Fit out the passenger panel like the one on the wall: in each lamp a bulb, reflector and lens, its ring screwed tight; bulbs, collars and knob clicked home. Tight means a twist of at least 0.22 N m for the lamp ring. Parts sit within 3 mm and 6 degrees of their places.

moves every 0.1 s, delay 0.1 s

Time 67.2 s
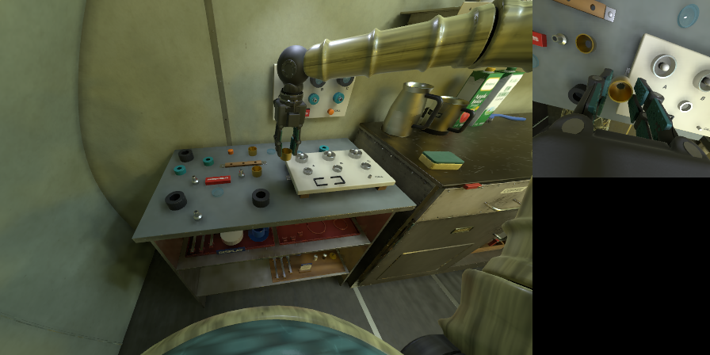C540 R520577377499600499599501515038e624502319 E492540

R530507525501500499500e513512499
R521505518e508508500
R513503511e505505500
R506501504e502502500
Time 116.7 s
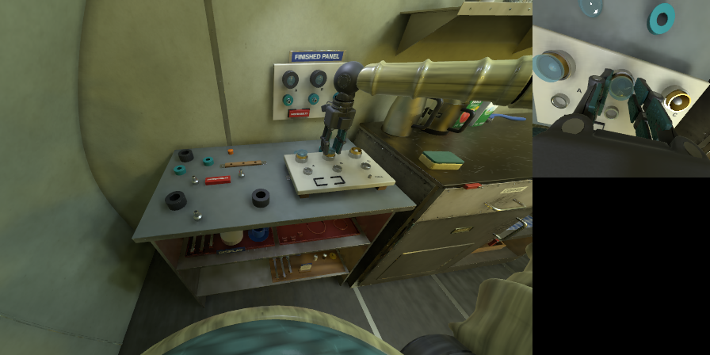C540 R562587394500600500599500514037e647519310 E492540

R500500499
hold
R499500500
hold
hold
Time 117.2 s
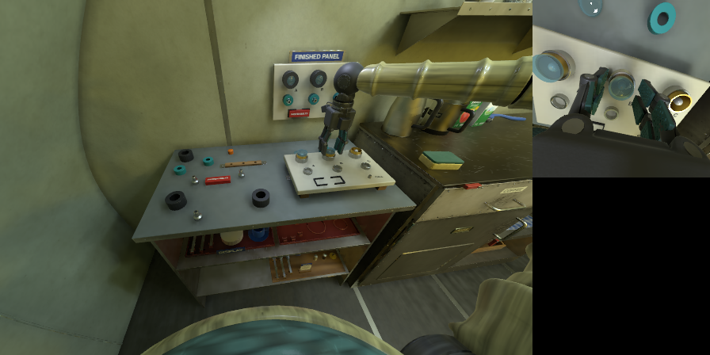C540 R562587394500600500599500514052e647519310 E492540

hold
R500492500
R499486500500499500518
R495485503
R491490507500500500500e492496507
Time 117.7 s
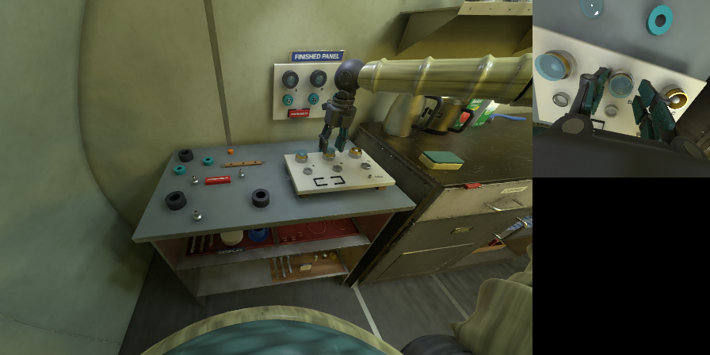C540 R562583394500600500599500515055e646517310 E492540

R484494515e484494514
R477496522e476492521
R468496529e467490528
R464499534e462491531
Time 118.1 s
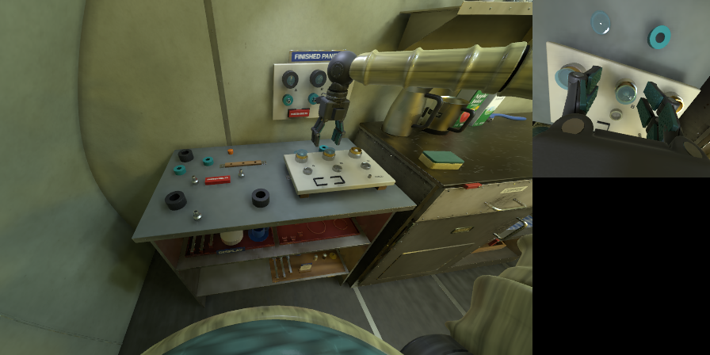C540 R554580401500600499599500515070e636514318 E492540

R465505533e463495530
R469511529e467500527
R477519522
R485524515
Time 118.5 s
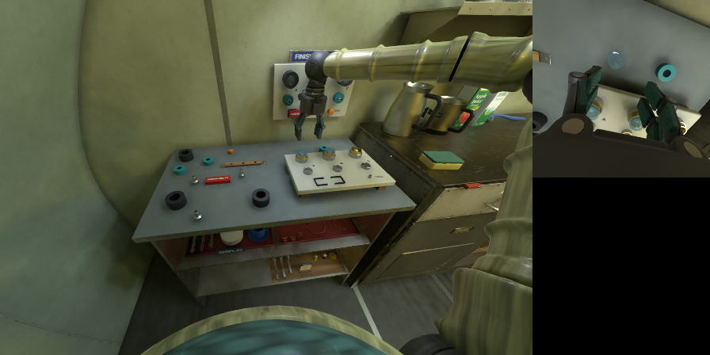C540 R541582413500600499599500515070e624513328 E492540

R492521508
R497515503
R499508499
hold
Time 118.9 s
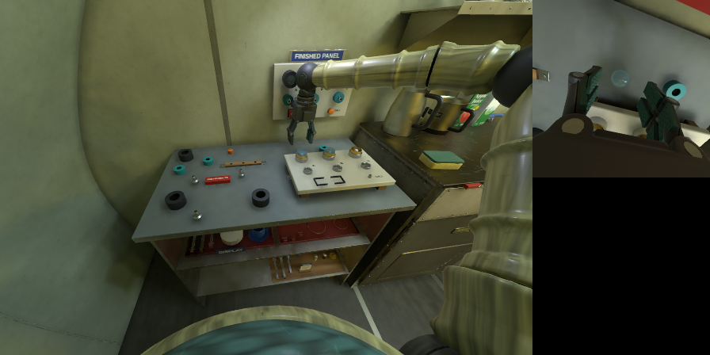C540 R537591418500600499599500515070e620515333 E492540

hold
hold
hold
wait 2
R500506499500500500484
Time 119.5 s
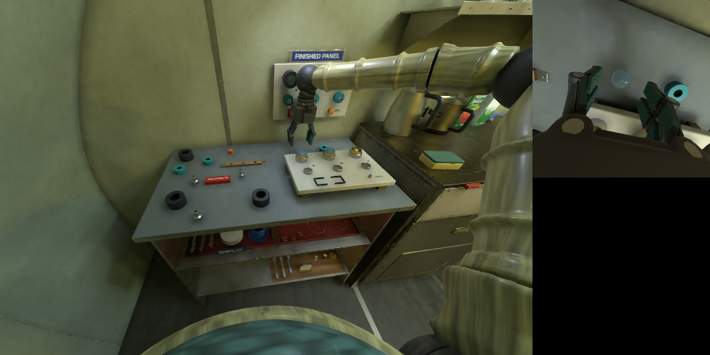C540 R537592418500600500599500515070e620515333 E492540

R499514498e503507503
R499522498e503510505
R500525499e502510505
R500522499e501508504
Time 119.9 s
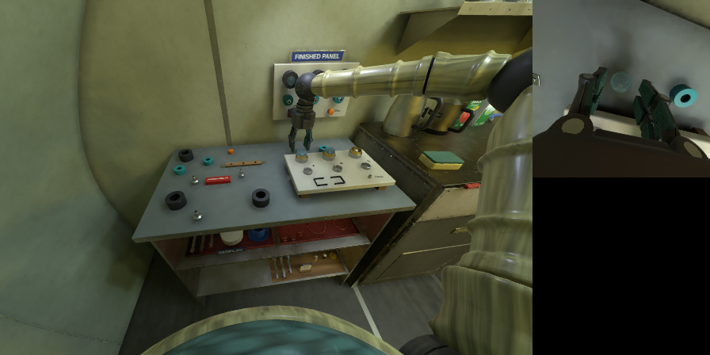C540 R537600417500600499599500515054e621519334 E492540

R500515499e500505503
R500507500e501502501
R499502500e501501500
hold
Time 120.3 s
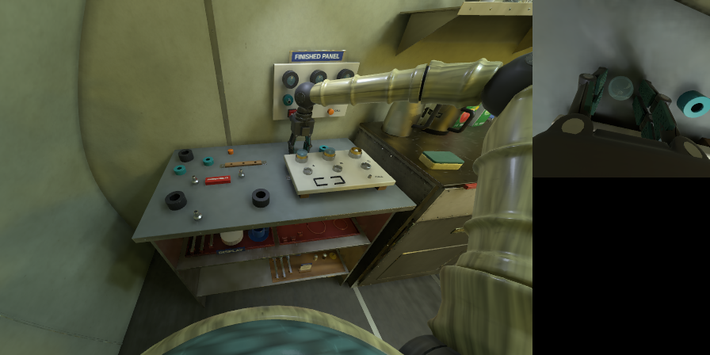C540 R537604417500600500599500515054e621520335 E492540

hold
R500500499500500500480
hold
hold
hold
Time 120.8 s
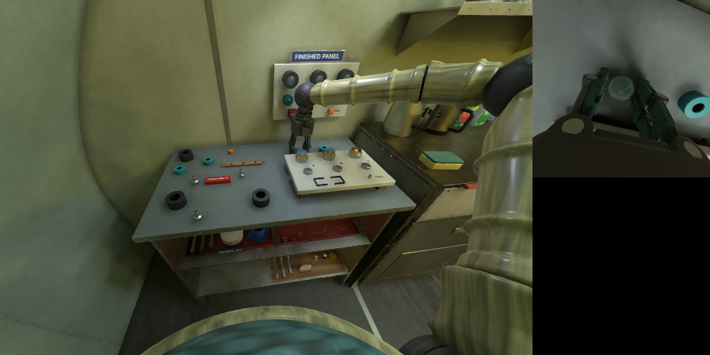C540 R537605417500600500599500515038e621520335 E492540

hold
hold
R500492500
R500484500
R501473499
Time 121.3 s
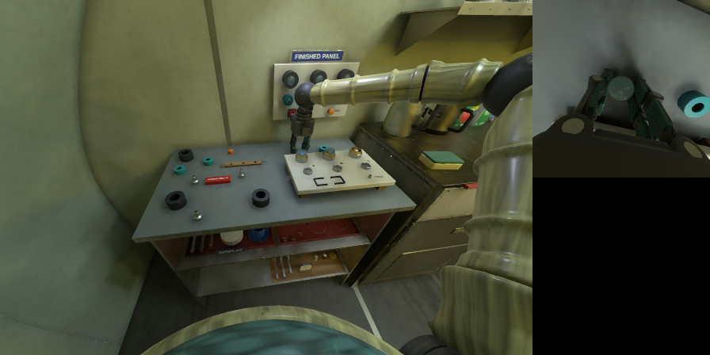C540 R537603417500600499599500515037e621519334 E492540

R503465498e502490492
R507461497e505490490
R511463496e507490488
R515468494e510491486
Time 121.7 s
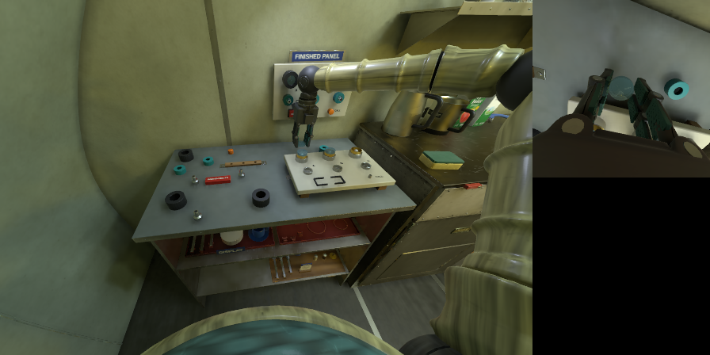C540 R539588416500600500599500515037e623514330 E492540

R520473492e514494485
R525479490e518497484
R528484489e521500482
R532491488e524504481
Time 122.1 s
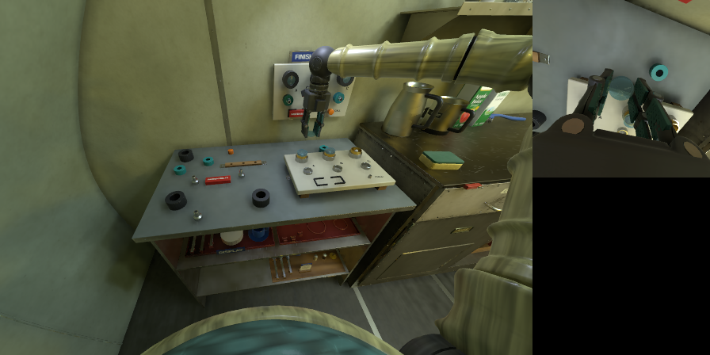C540 R549577412500600500599500515037e631513322 E492540

R536496487e527508479
R541502485e531512477
R544506483e533515475
R546511483e534518474
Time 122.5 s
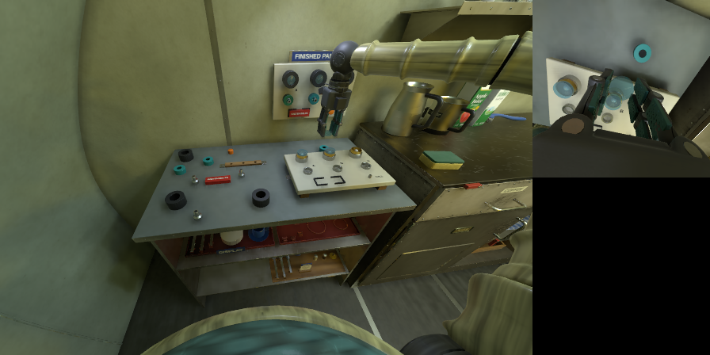C540 R565576406500600500599500515037e644518312 E492540

R545514483e532520474
R540513485e528520477
R533510487e522518481
R523507491
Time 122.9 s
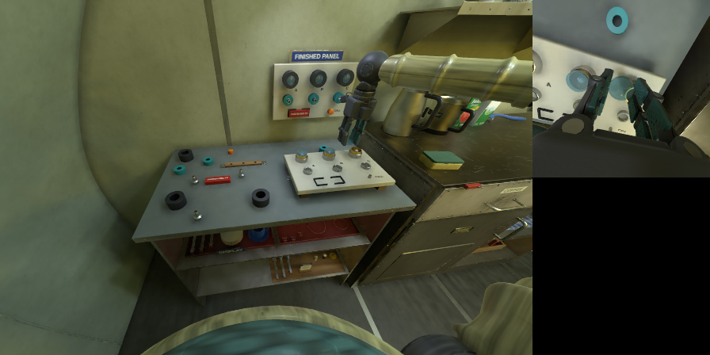C540 R583582400499600500599501515037e657527302 E492540

R514505494
R506502497
hold
hold
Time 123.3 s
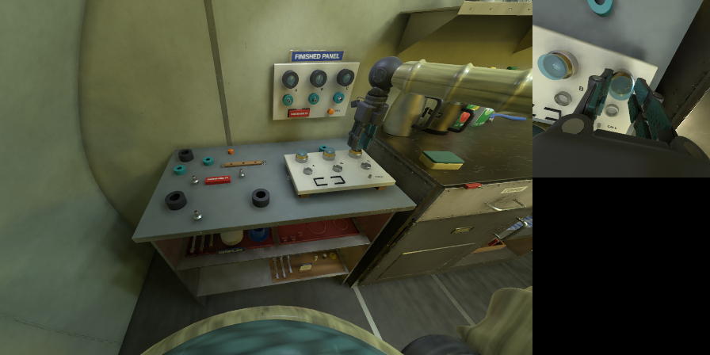C540 R589584398500600500599500515037e659528300 E492540

hold
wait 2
R500502500
R500505499
R500506499
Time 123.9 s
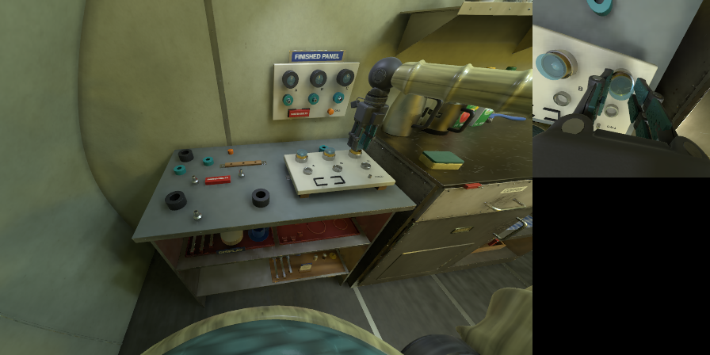C540 R589585398500600500599500515037e659529300 E492540

R500504499
R499502499
R499501500500500500515
R499501500
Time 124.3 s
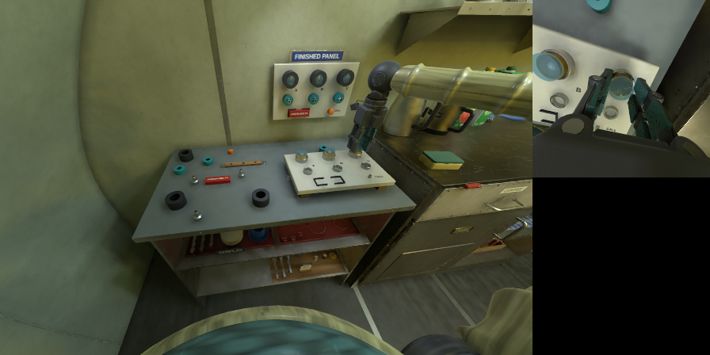C540 R589586397500600500599500515043e659529300 E492540

hold
hold
hold
hold
R499492500
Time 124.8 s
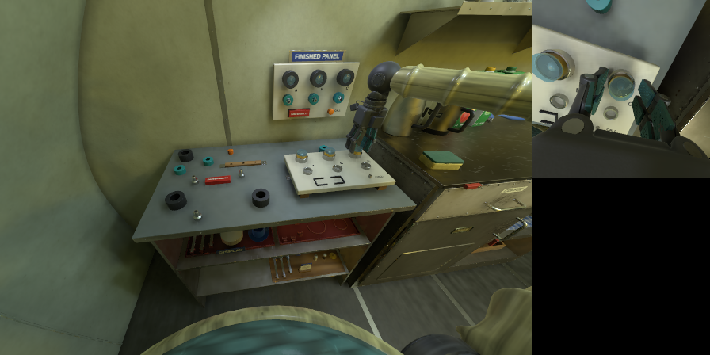C540 R589587397500600499599500515052e659529300 E492540

R497485500500500500535
R491482500
R483484500
R472487501e487488511
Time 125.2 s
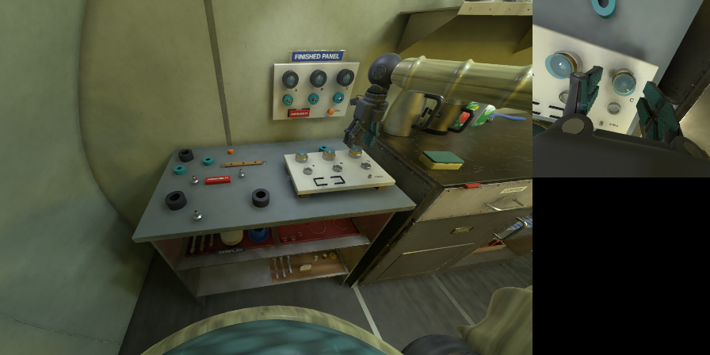C540 R587581398500600500599500515080e658527300 E492540

R462490501e482486516
R454493501e477482519
R448494501e473480521
R446497501501500500500e471481522
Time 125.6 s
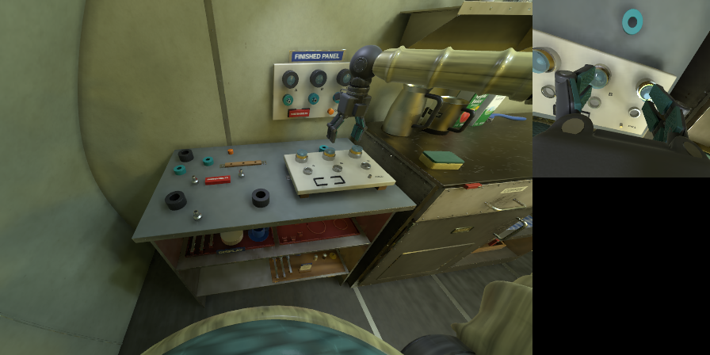C540 R570577398500600499599500515087e650520306 E492540

R445500501e469483523
R446501501e467484523
R446502501e466485523
R446502502e465487523
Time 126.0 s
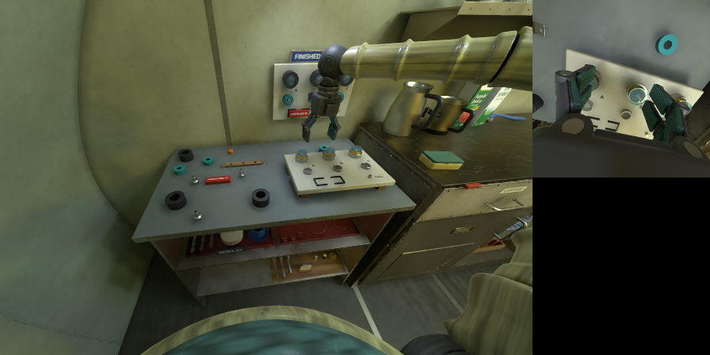C540 R544577399501600500599499515087e633510319 E492540

R446503502e463489523
R446504501e462490522
R446504501e461491521
R446504501e460492521
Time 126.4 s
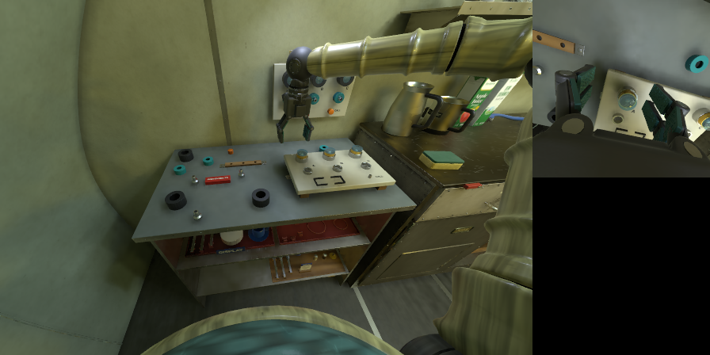C540 R524579399501600500599499515087e621506326 E492540

R446505502e459494520
R447505502e458495519
R447506501e458497518
R447505501e457498517
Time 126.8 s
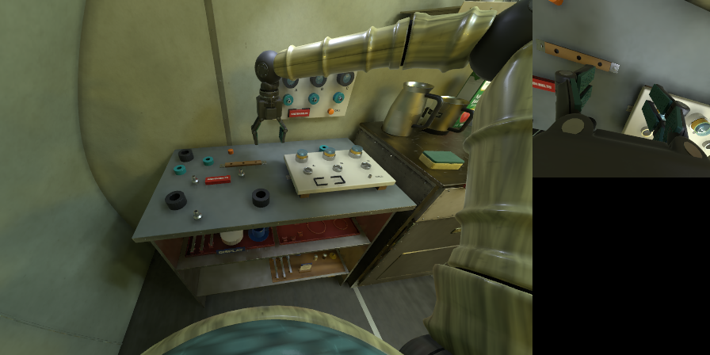C540 R498581400501600500599499515087e598503337 E492540

R446506501e455499516
R446506501e454501515
R447506501e454503514
R447506502e454504513
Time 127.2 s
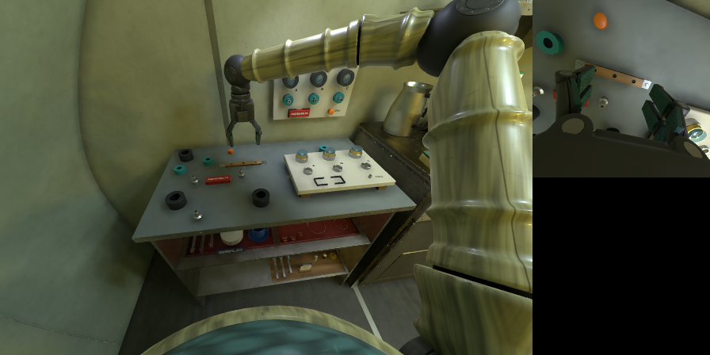C540 R477583400501600500599499515087e583503342 E492540

R447506502e453505511
R447507501e453507510
R447507501e452508508
R447507502e451510507
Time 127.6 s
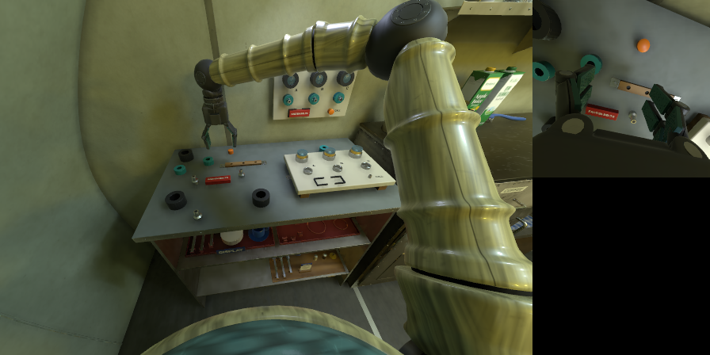C540 R451587401501600500599499515087e557506347 E492540

R447507502e451511505
R447507501e451513504
R449506501e451514502
R454506501e456514500
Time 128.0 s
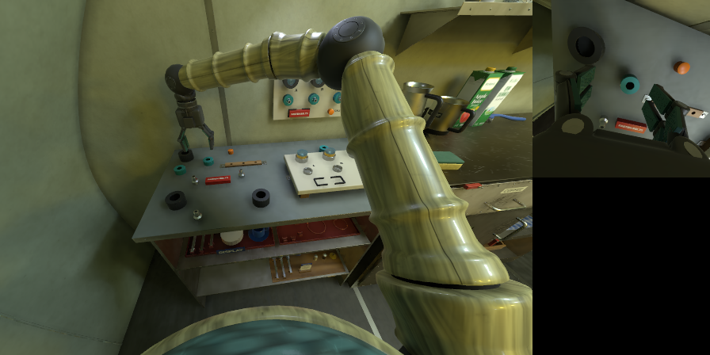C540 R429590402501600500599499515087e535512349 E492540

R461505501e463513499
R473503501
R483502501
R493501501
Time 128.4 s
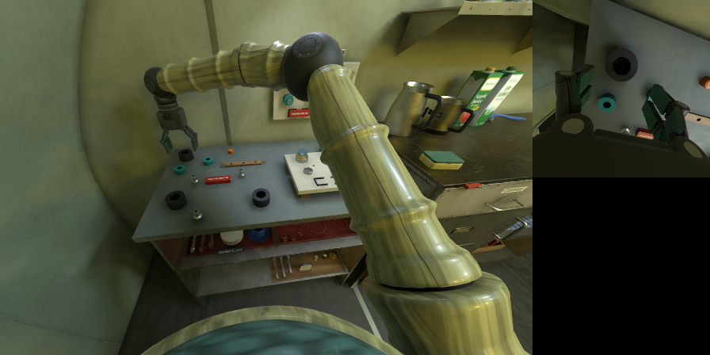C540 R416591402501600500599499515087e522516349 E492540

R498500500
hold
hold
hold
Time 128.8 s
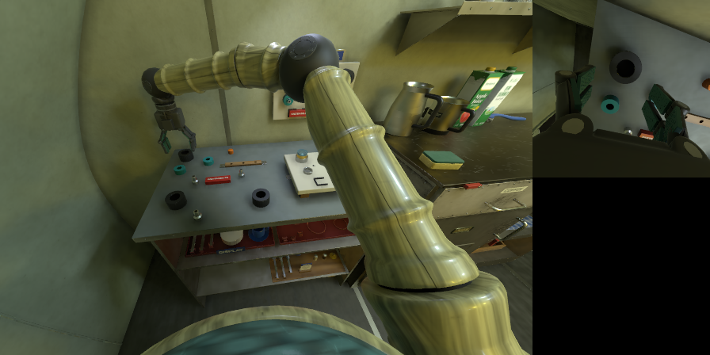C540 R415592402500600500599500515087e522516348 E492540

hold
hold
R501500500
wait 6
R499503506500500500484
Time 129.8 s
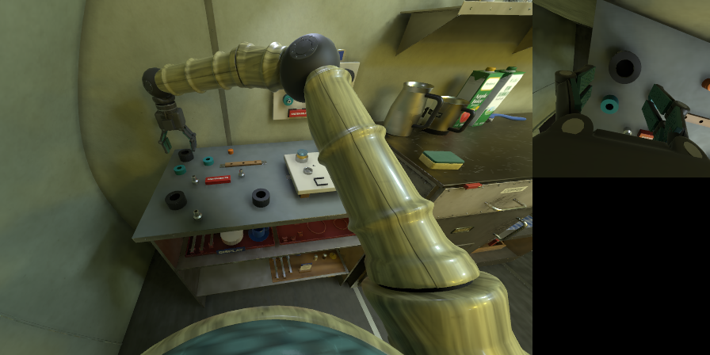C540 R416592402500600500599500515087e522516349 E492540

R498508513
R497517515
R497523514
R498521508e495516507
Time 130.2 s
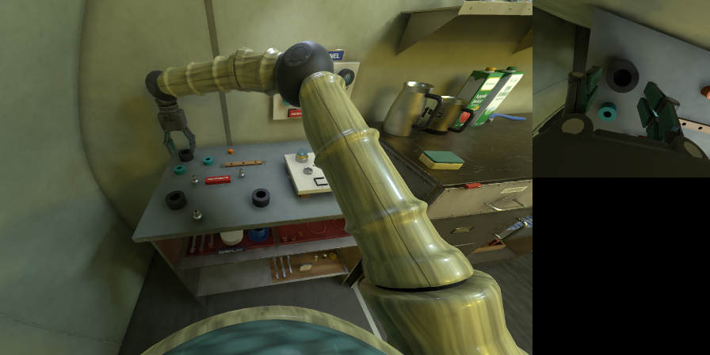C540 R415597407500600500599500515071e519521350 E492540

R499515503
R500509500500500500500
R500503499
hold
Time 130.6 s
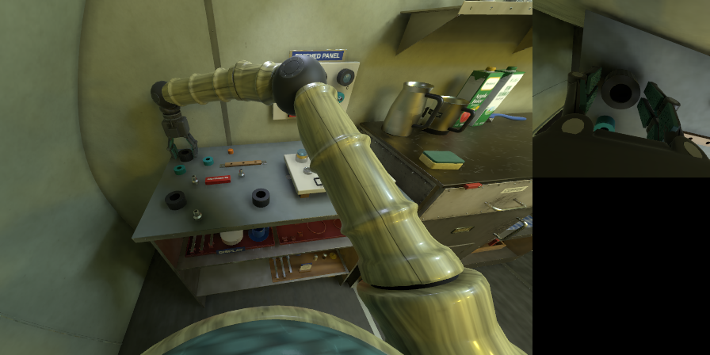C540 R414602409500600500599500515071e518524352 E492540

hold
R500499500500500500479
hold
R500500500
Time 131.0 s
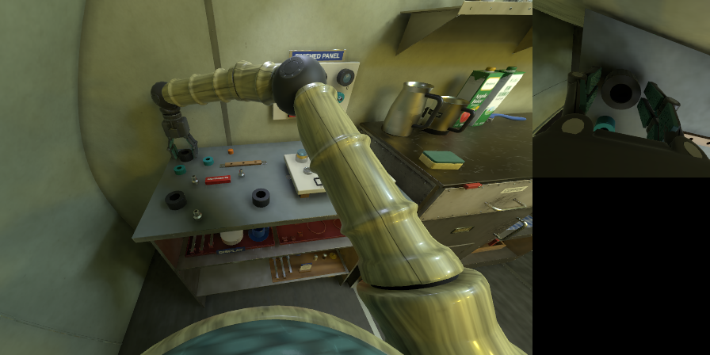C540 R414602408500600500599500515062e518524352 E492540

hold
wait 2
R500493499
R501485498
R503478494
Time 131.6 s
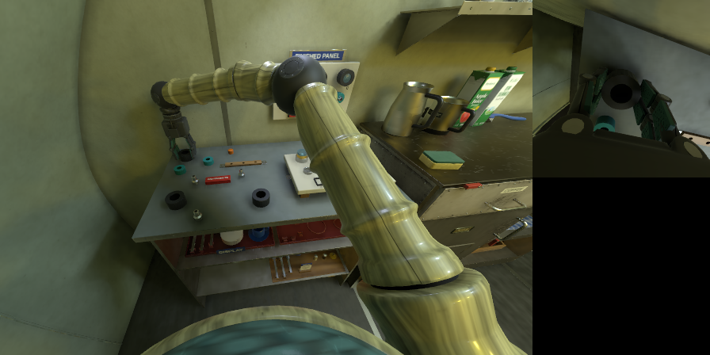C540 R414601408500600500599500515054e519523351 E492540

R506475490
R511473489e516482496
R515473489e520483497
R518477493
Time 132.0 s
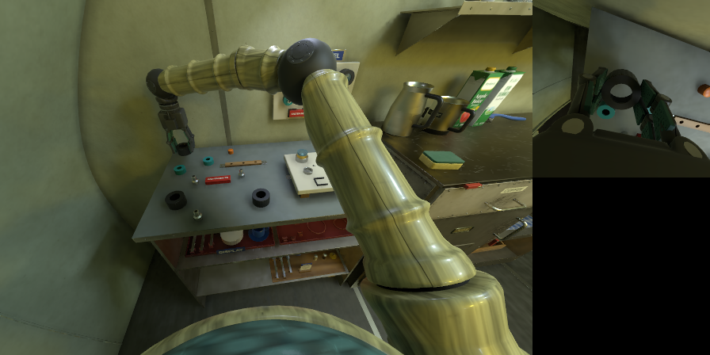C540 R417592405500600500599500515054e523517349 E492540

R519481497
R524481502
R530481504
R532484504e529491499
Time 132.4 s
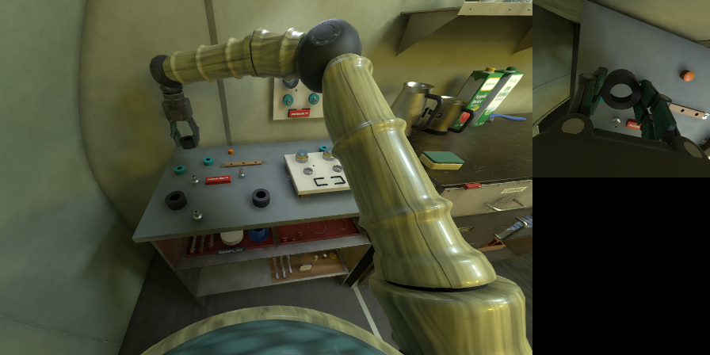C540 R428581404500600500599500515054e535509347 E492540

R530488503e529493500
R532491499e531491498
R537491495e536489496
R544491493e543489494
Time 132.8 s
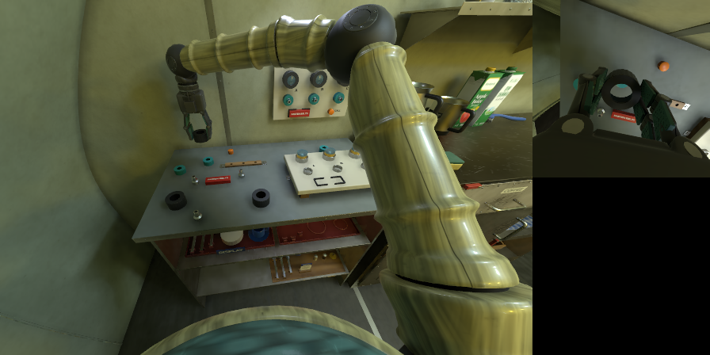C540 R442577404500600500599500515054e549505346 E492540

R550493492e548489492
R552496491e550491491
R552496491e550493490
R552498492e549495489
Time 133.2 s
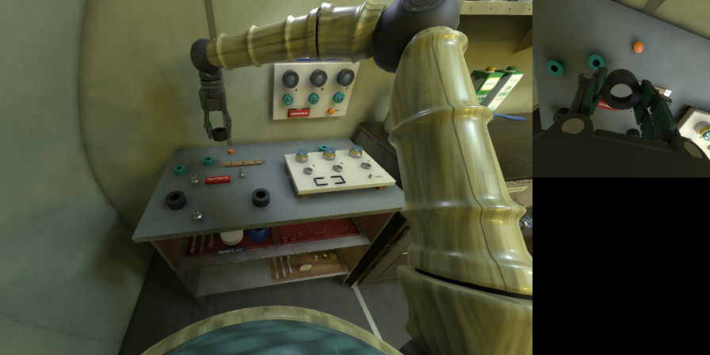C540 R460574401500600500599500515054e565501344 E492540

R552500492e548497488
R552502492e548499487
R552502492e548501486
R552502491e547503484
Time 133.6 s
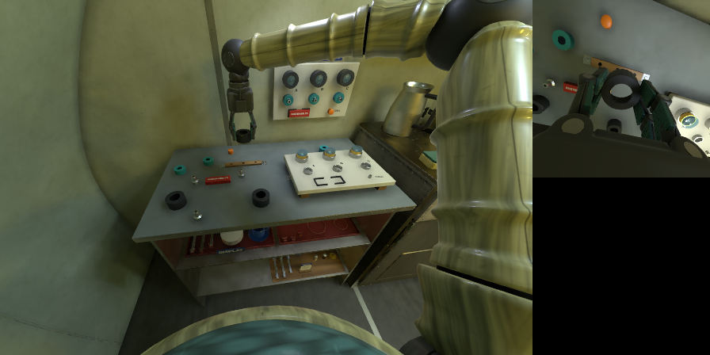C540 R483574398500600500599500515054e586500338 E492540

R552504491e546505483
R552504492e545506482
R552504492e545508481
R552504492e544509480
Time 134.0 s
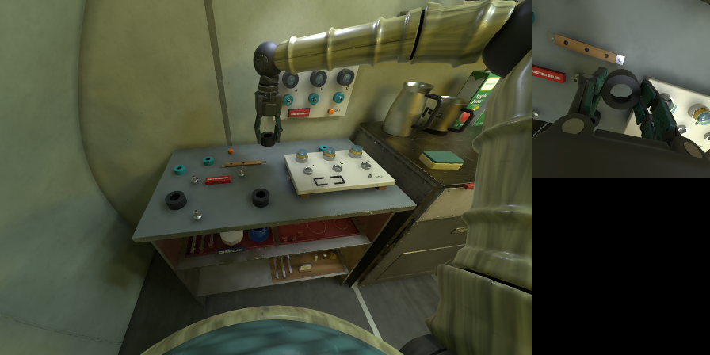C540 R505576394500600500599500515054e607502331 E492540

R551504492e542511480
R545504493e537511481
R537503494e530510483
R526501495
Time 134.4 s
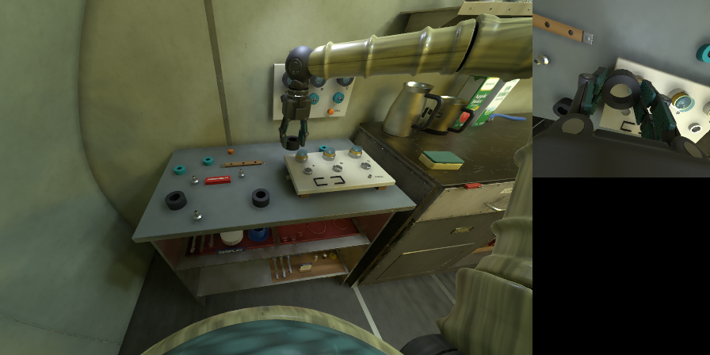C540 R529578390500600500599500515054e628508321 E492540

R516501497
R508500499
R502500500
hold
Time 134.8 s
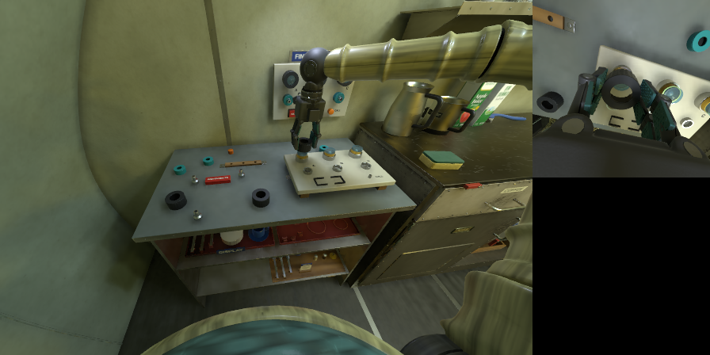C540 R535578389500600500599500515054e632509318 E492540

hold
hold
hold
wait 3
R499504500500494500500
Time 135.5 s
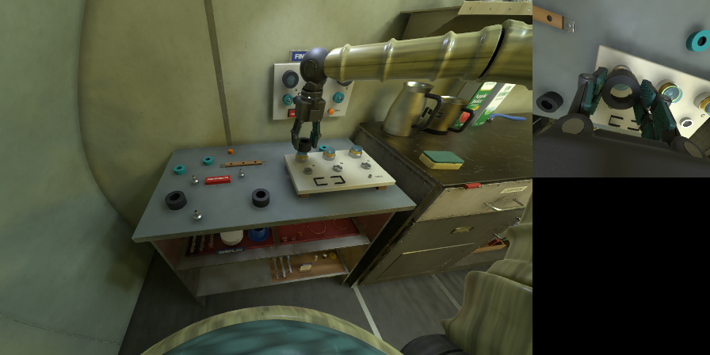C540 R535578389500600500599500515054e631509318 E492540

R499509501500488500500
R499513501500484500500
R499513500500483500500e504512506
R500512500500482500500
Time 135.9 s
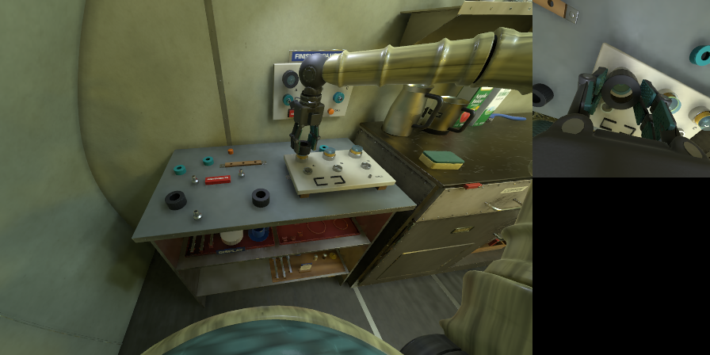C540 R535583390501600500593500536054e632512321 E492540

R500510500500481500500
R499507499500481501500
R499505499500482500500
R500504500500484500500e503507503
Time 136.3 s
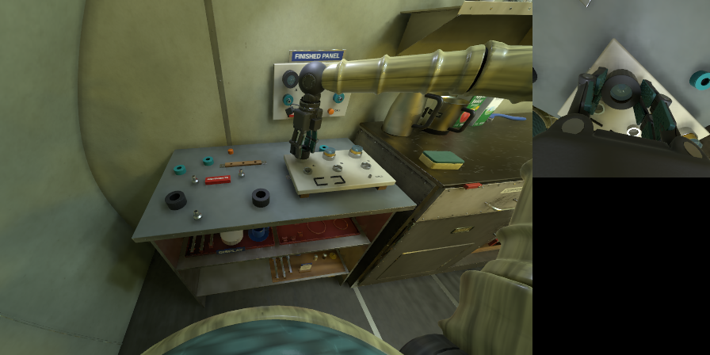C540 R535586390500600500582500558054e633515322 E492540

R500504500500487500500e503508503
R500504500500492500500
hold
hold
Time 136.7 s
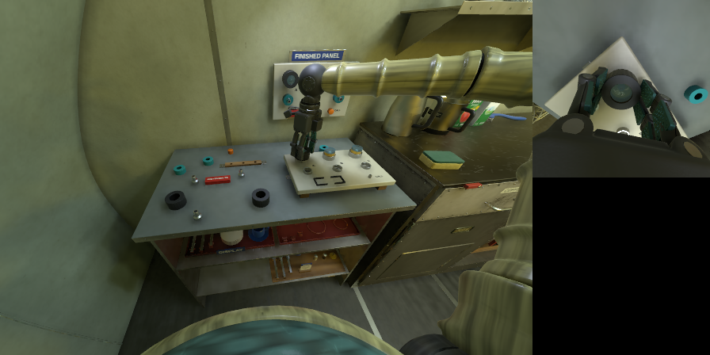C540 R535587390500600500571500570054e634517323 E492540

R499501500500510500500
R499501500500522500500
R499501500500536500500e497491497
R499501500500546500500
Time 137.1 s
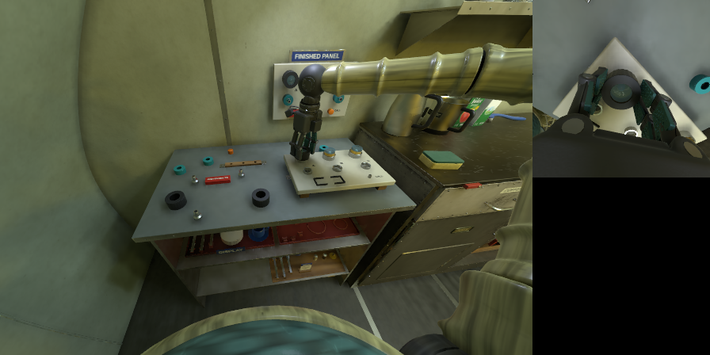C540 R535588390500600500589500546054e633515322 E492540

R499501500500550500500e493485495
R499501500500551500500
R499501500500551500500e492484494
R499501500500550500500
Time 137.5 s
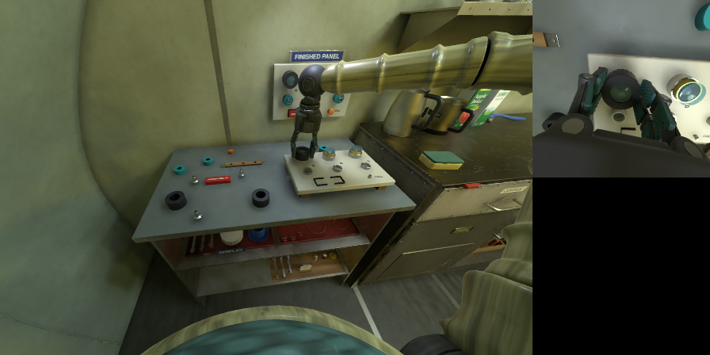C540 R535588390500600500598500482054e631509320 E492540

R499501500500550500500e490482493
R499501500500550500500
R499501500500551500500e487481493
R499501500500551500500
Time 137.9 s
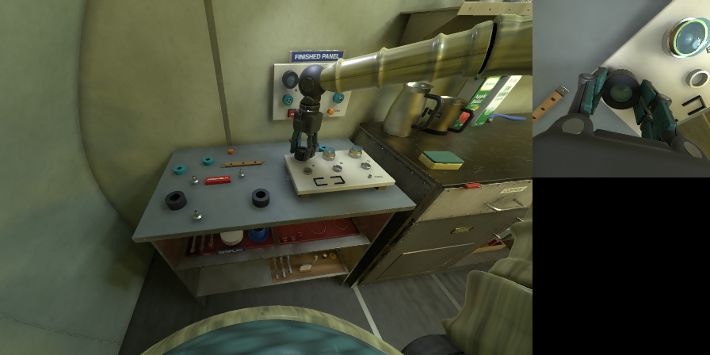C540 R535588390500600500560500420054e626501317 E492540

R499501500500550500500e484480492
R499501500499548500500
R499500500499540500500e485483493
R499500500500529500500
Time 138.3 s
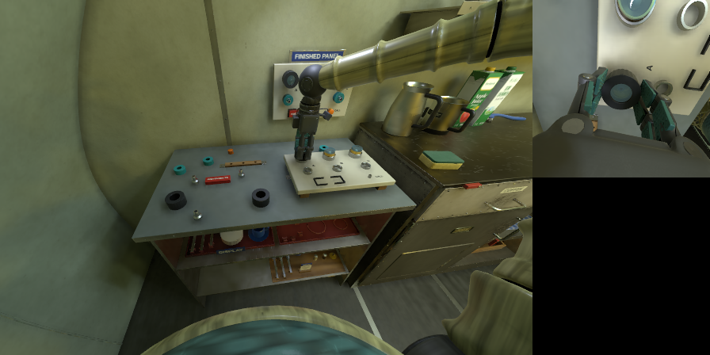C540 R535588390500600500486500401054e618491312 E492540

R499500500500515500500
R499500500500505500500
hold
hold
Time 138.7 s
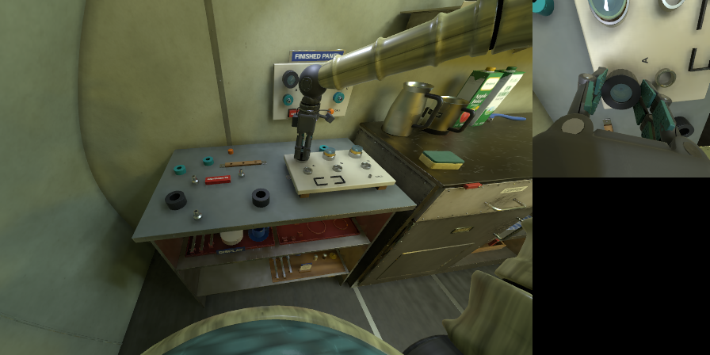C540 R535588390500600500472500404054e616488311 E492540

R499500500500500500511
hold
hold
hold
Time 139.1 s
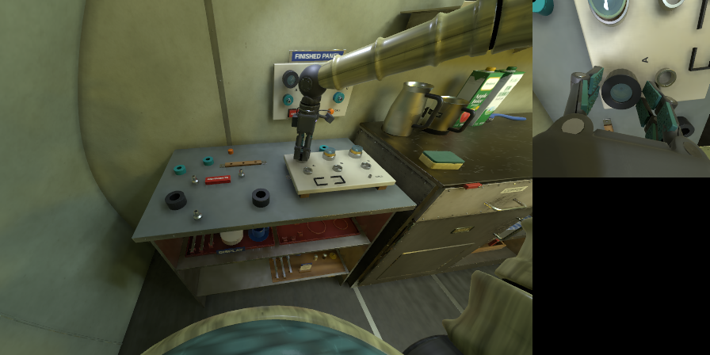C540 R535588390500600500472500404066e616488311 E492540

R499500500500494500500
R499500500500483500500e508510506
R500500500500469500500
R501501500500457500500e517521509
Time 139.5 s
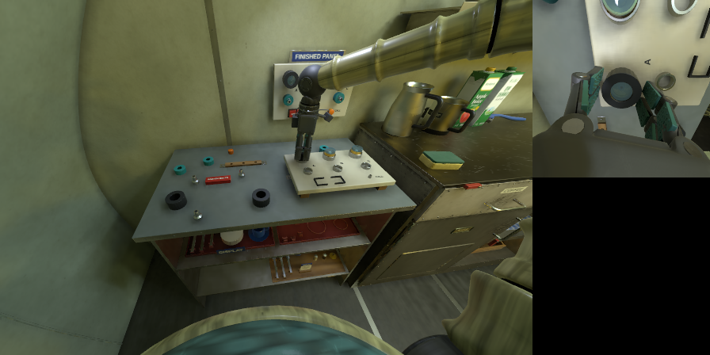C540 R535588390500600500497500400066e619492313 E492540

R500500500500449500500e518524510
R500500499500447500500e517525510
R500500499500447500500
R500500500500446500500e513522509
